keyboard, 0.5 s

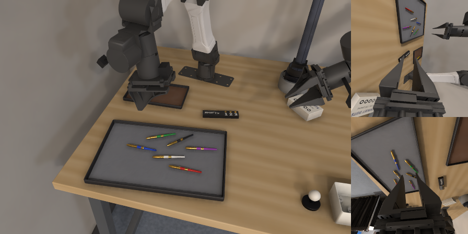R -91 480 627, 15 99 -5, 26 1 97, 30. L 288 451 599, -86 51 4, -47 -82 32, 26. Camera 1398, 0 64 77, 100 0 0

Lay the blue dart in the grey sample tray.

R> d1 f1 w1
